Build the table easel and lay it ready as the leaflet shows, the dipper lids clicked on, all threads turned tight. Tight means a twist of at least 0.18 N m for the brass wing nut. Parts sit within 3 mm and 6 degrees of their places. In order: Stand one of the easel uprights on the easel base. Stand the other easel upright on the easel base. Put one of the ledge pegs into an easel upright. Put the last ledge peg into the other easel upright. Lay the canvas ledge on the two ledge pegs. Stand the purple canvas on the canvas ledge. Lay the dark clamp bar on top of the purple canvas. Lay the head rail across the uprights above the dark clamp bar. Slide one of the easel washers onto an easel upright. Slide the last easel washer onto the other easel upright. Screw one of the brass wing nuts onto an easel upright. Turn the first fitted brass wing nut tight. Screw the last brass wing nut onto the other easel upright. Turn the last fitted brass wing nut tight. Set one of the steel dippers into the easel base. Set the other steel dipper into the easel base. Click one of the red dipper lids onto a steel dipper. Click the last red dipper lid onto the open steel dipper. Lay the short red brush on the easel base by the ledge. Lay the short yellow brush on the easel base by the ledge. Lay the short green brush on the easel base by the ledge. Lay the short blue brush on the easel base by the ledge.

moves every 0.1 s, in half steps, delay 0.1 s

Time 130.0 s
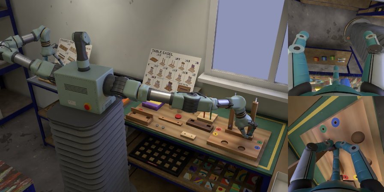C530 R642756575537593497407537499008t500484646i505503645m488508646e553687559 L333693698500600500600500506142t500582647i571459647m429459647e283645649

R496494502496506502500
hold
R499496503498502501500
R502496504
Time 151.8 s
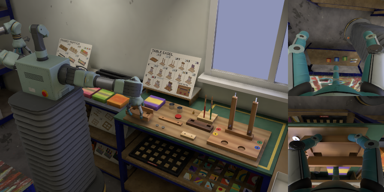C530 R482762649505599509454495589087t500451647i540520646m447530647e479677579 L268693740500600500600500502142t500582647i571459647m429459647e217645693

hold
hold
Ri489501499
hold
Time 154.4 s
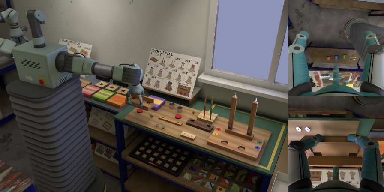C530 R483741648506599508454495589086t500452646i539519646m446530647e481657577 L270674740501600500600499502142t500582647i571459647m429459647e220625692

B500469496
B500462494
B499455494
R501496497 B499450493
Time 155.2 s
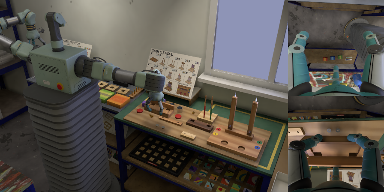C530 R520741624506599508457495590086t500452646i539519646m446530647e514657553 L310674723500600500600500498142t500582647i571459647m429459647e257625677

B499433490
B499432490
B499432491
B499433491
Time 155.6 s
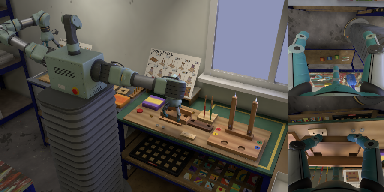C530 R545741605506599508460495591086t500452646i539519646m446530647e537657535 L339673710500600500600500496142t500582647i571459647m429459647e284625666

B499435491
Ri488504499m523487498 B499438491
B500442492
B500446493
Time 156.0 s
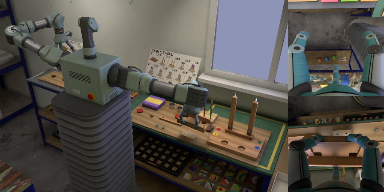C530 R568742587506599508462495592086t500453646i539519646m446531646e558657517 L364673697500600500600500493142t500582647i571459647m429459647e308625655

B500451493
B499457494
B500464495
B500471496
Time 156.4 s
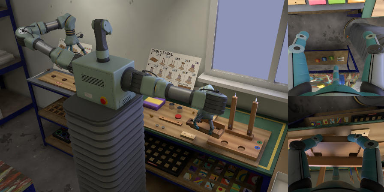C530 R584742574506599508464495593086t500453646i539520646m446531646e572657505 L382673688500600500600500491142t500582647i571459647m429459647e325625647

B500479497
B499487498
B500494499
hold
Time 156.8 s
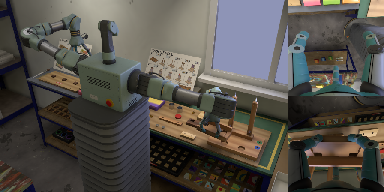C530 R589741570506599508465495593086t500453646i539520646m446531646e577657500 L388673685500600500600500491142t500582647i571459647m429459647e331625644

hold
hold
hold
hold
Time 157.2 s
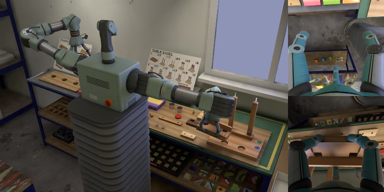C530 R588741570506599508465495593086t500453646i539520646m446531646e577657500 L387674686500600500600500491142t500582647i571459647m429459647e331625645

R504486500
R508470503
R518446509500498500500
R526426511
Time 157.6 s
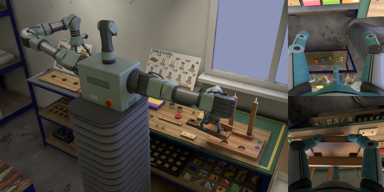C530 R590738571506600508464495593086t500453646i539520646m446531646e577657500 L388673685500600500600500491142t500582647i571459647m429459647e331625645

R538402516
R549386519499498498500
R558374524
R563370525497496499500
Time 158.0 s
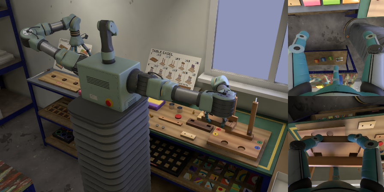C530 R598721574506600508463495593086t500453646i539520646m446531646e578655501 L387673685500600500600500491142t500582647i571459647m429459647e331625645

R567370528
R570374531
R577380534498498501500t500506499m524487498
R582388536497496499500
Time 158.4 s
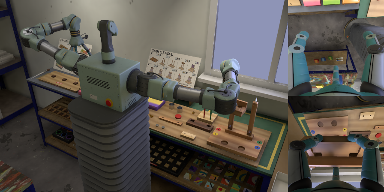C530 R610701578506600506462496592086t500453646i539520646m446531646e582655510 L387673686500600500600500491142t500582647i571459647m429459647e331625645

R588408537
R588430537499496498500
R581460534499496498500e523478578 Le502500504
R570482529497496499500
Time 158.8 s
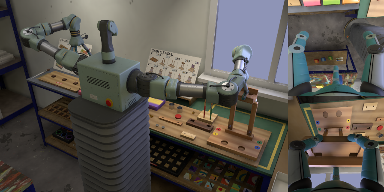C530 R624689585505600506460497591086t500453646i539520646m447532646e587653524 L388673686500600500600500491142t500582647i571459647m429459647e331625645

R551502520498496496500
R534512514
R519510506
hold
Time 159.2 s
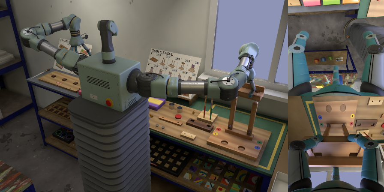C530 R632691588506600505458498591086t500453646i539520646m447532646e589652530 L388673686500600500600500491142t500582647i571459647m429459647e331625644

R502498499500500500500
hold
hold
hold
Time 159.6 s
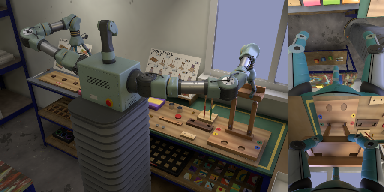C530 R632691588505600505458498591086t500453646i539520646m447532646e589652530 L387673685500600500600500491142t500582647i571459647m429459647e331625644

hold
R496500497
R495506498
R495516498
R495522498
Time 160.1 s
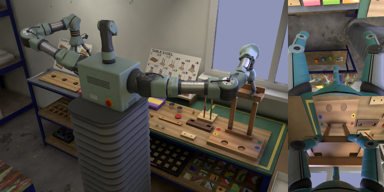C530 R632692588506600505458498591086t500453646i539520646m447532646e589653530 L388673685500600500600500491142t500582647i571459647m429459647e331625644

R494526497
R495526496t500505499i487504498
R495522496
R496516497500498500500
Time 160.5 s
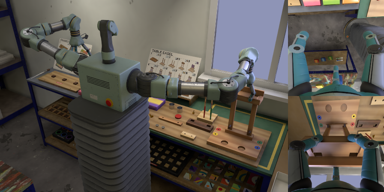C530 R631697587505600505458498591086t500453646i539520646m446531646e589655529 L388673685500600500600500491142t500582647i571459647m429459647e331625644

R496508497
hold
R497498499
hold
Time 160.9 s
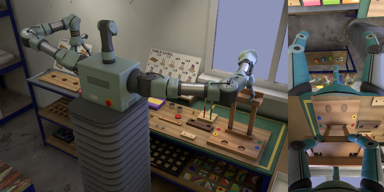C530 R631699587505600504457498590086t500453646i539520646m446531646e589656528 L388673685500600500600500491142t500582647i571459647m429459647e331625644

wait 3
R497498499
R497500499
R497502499
R496504497
R496504497
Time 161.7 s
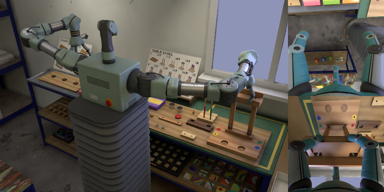C530 R631700588505600504457498590086t500453646i539520646m446531646e589656529 L388673685500600500600500491142t500582647i571459647m429459647e331625644

R496506497
R497506499
R497508499
hold
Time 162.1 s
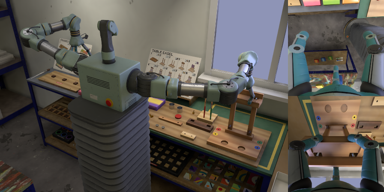C530 R631701588505600504457498590086t500453646i539520646m446532646e589657528 L387673685500600500600500491142t500582647i571459647m429459647e331625644

hold
hold
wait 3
R496494497501502502500
hold
